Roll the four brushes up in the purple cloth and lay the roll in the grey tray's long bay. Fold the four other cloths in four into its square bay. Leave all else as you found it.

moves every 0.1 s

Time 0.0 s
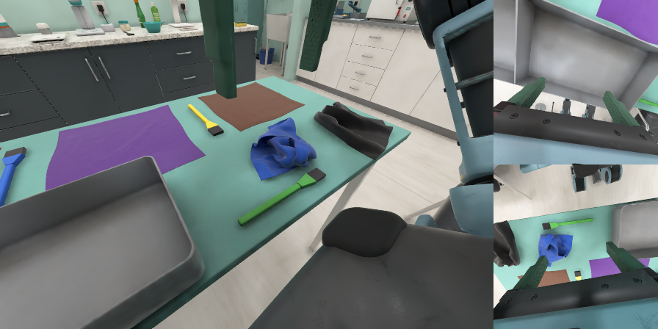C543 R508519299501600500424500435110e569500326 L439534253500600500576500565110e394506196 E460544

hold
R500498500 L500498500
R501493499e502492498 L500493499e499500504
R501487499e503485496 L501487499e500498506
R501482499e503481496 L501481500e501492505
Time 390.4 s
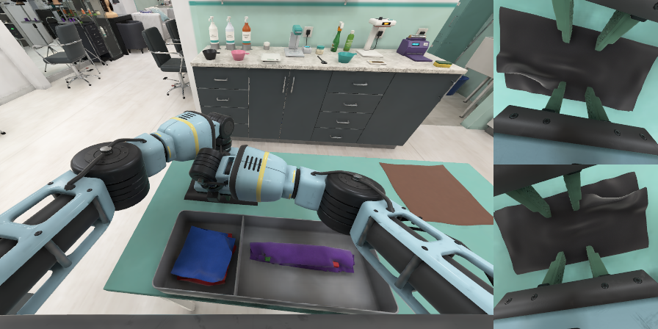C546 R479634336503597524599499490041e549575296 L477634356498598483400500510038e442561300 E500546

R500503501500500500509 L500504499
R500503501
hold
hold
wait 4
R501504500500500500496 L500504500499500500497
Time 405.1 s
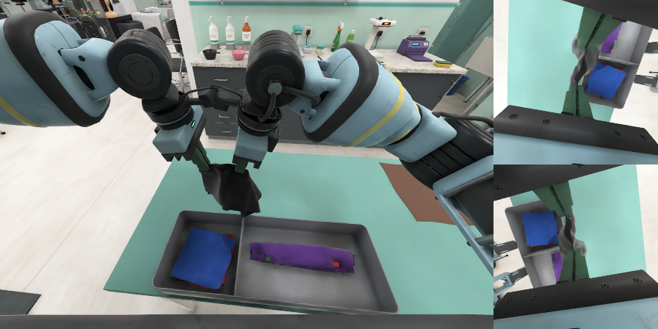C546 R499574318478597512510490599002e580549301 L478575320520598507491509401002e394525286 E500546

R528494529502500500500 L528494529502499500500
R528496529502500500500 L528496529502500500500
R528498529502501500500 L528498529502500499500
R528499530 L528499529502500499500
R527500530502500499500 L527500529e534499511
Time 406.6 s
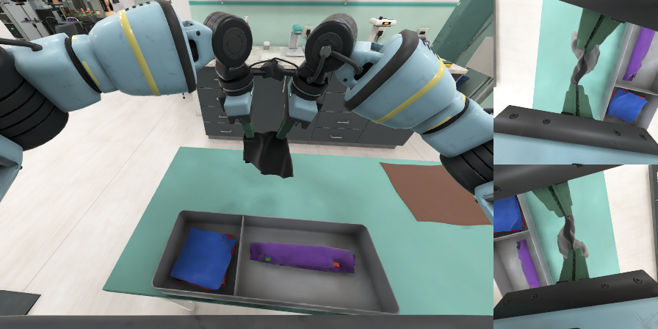C546 R523573343478596516510486599002e595548297 L502573346520597511491513401002e426526298 E500546

hold
hold
hold
hold
hold
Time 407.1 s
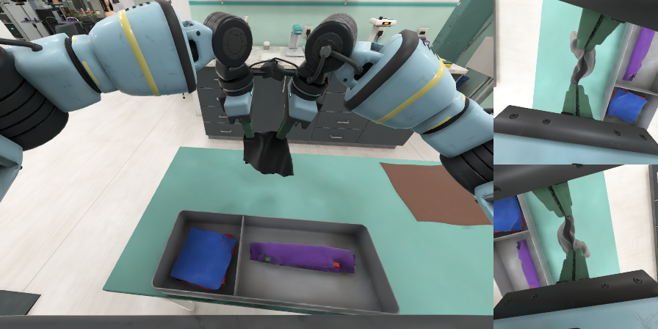C546 R523573343478596516510486599002e595548297 L502573346520597511491513401002e426526298 E500546

hold
hold
hold
hold
hold
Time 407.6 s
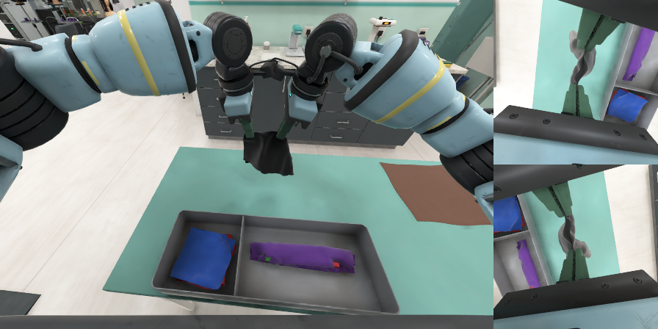C546 R523573343478596516510486599002e595548297 L502573346520597511491513401002e426526298 E500546

hold
hold
hold
hold
hold
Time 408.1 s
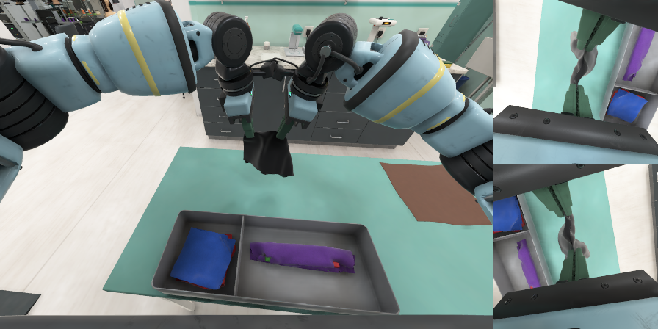C546 R523573343478596516510486599002e595548297 L502573346520597511491513401002e426526298 E500546

hold
hold
hold
hold
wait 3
R500500500500500500510
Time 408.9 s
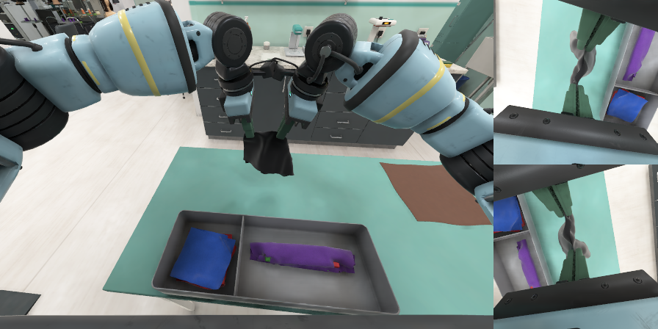C546 R523573343478596516510486599002e595548297 L502573346520597511491513401002e426526298 E500546

R500500500500500500519 L500500501501500499500
hold
R500499500500500500509 L500499500
R503493499 L500495500
R509488499 L500491500
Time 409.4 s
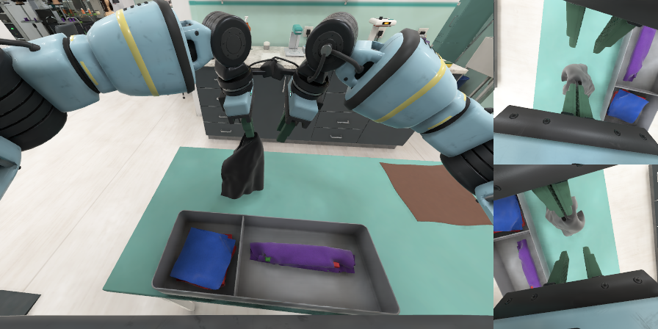C546 R523571343478596516510486599028e595547297 L502572346521597512491514401002e426525297 E500546

R520488497 L500484500501500501500
R531492495 L501479500
R537497493499500499500 L501477500501499503500e510485497
R538502491499500498500 L501480500501499506500e514483496
R537506491 L501484500501499507500e515485496
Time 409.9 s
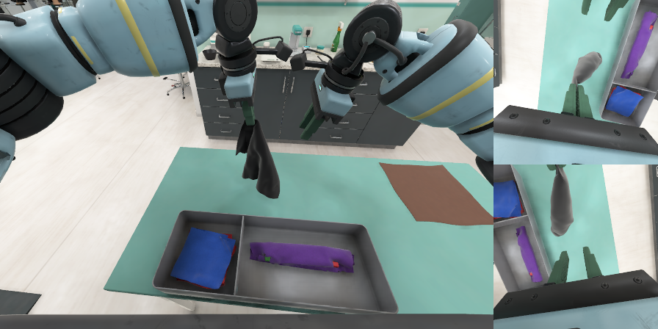C546 R539569341479597516510486599028e606547291 L502562346516598514491515402002e430520296 E500546

R536510490499501498500 L500489500500499508500e517489497
R532508490500501497500 L500488501501499507500
R528509491 L501492500501499507500
R521509493499501498500 L500496500501499505500
R514506496 L500497500501499504500
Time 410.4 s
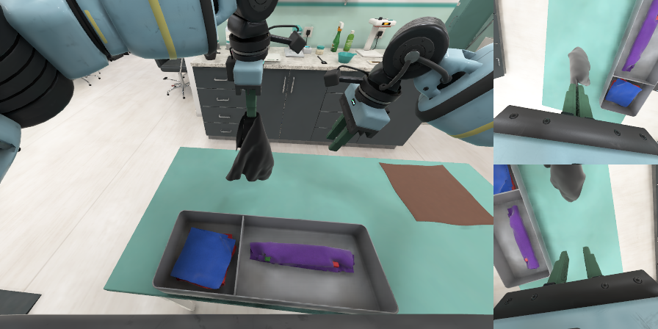C546 R555574336483597515511486598028e618550283 L502558346503599515491515402002e437515295 E500546

R506503498
L500499500
R500500500
hold
hold
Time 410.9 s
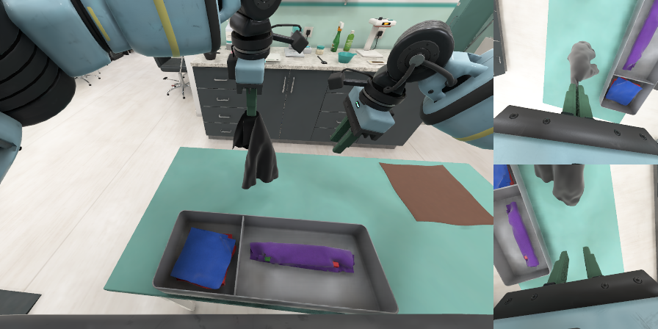C546 R557574335484598515511487599028e619550282 L502557346501599515491515402002e438515295 E500546

hold
hold
hold
hold
hold
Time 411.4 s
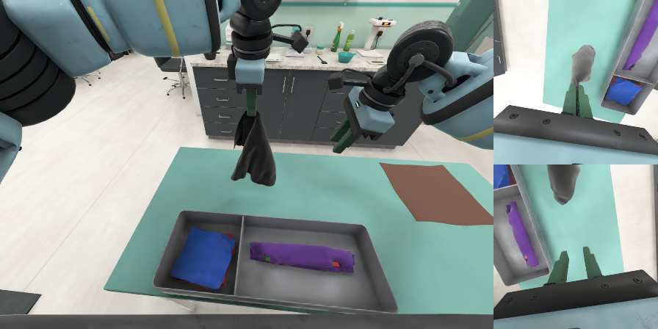C546 R557574335484598515511487599028e619550282 L502557346501599515491515402002e438515295 E500546

hold
hold
hold
hold
hold
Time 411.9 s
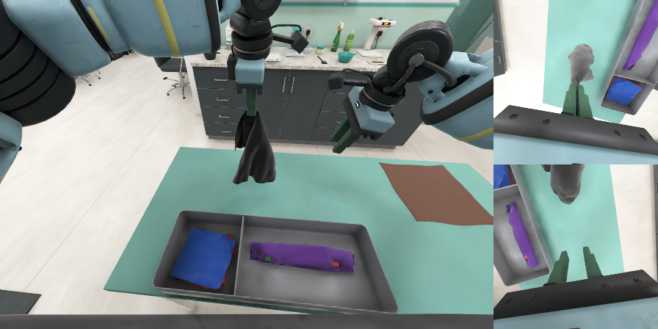C546 R557574335484598515511487599028e619550282 L502557346501599515491515402002e438515295 E500546

hold
hold
hold
hold
hold
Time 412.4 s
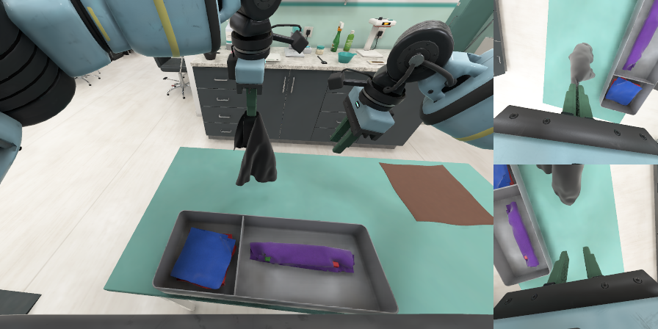C546 R557574335484598515511487599028e619550282 L502557346502599515491515402002e438515295 E500546

hold
hold
hold
hold
hold
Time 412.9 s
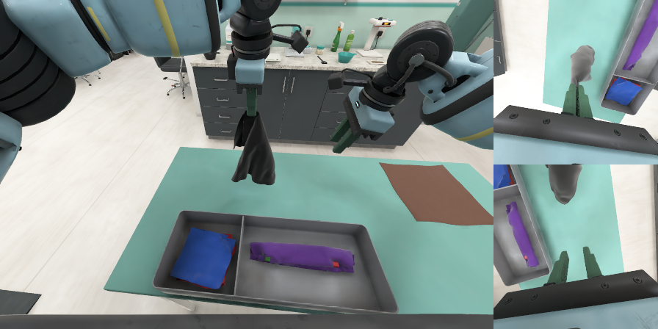C546 R557574335484598515511487599028e619550282 L502557346502599515491515402002e438515295 E500546

hold
hold
hold
hold
hold
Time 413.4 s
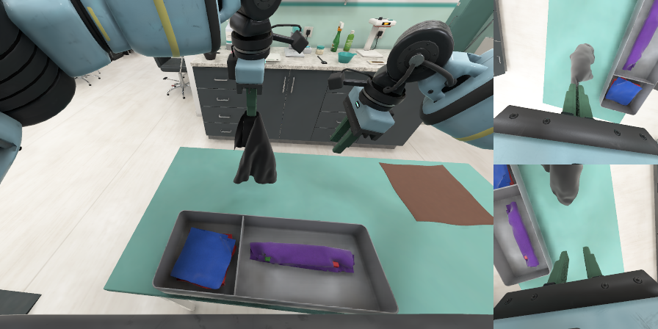C546 R557574335484598515511487599028e619550282 L502557346502599515491515402002e438515295 E500546

hold
hold
hold
hold
hold
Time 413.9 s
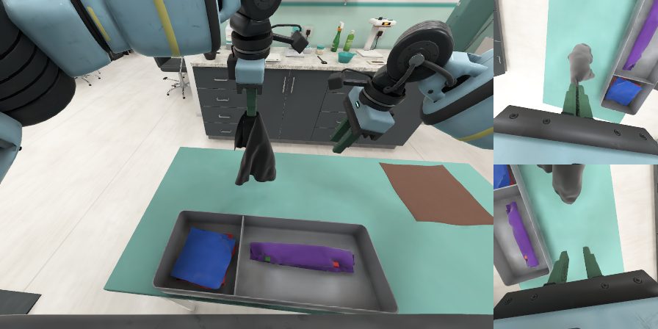C546 R557574335484598515511487599028e619550282 L502557346502599515491515402002e438515295 E500546

hold
hold
hold
hold
hold
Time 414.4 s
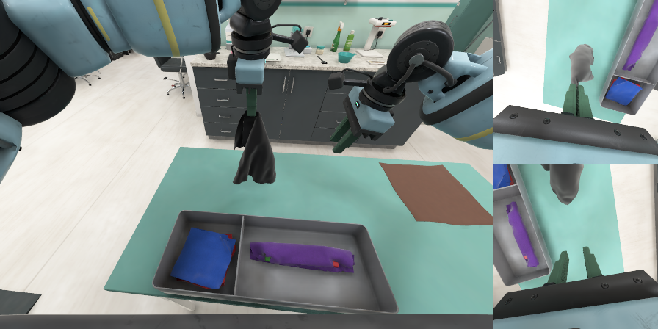C546 R557574335484598515511487599028e619550282 L502557346502599515491515402002e438515295 E500546

hold
hold
hold
hold
hold
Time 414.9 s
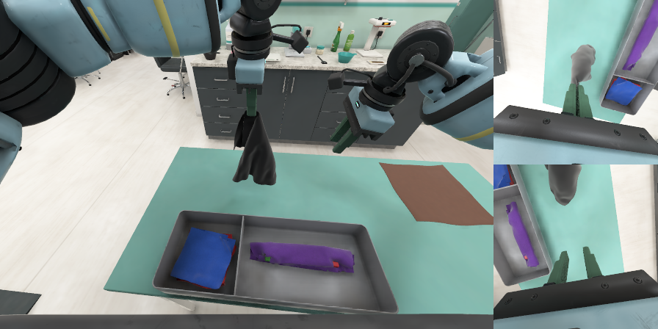C546 R557574335484598515511487599028e619550282 L502557346502599515491515402002e438515295 E500546

hold
hold
hold
hold
hold
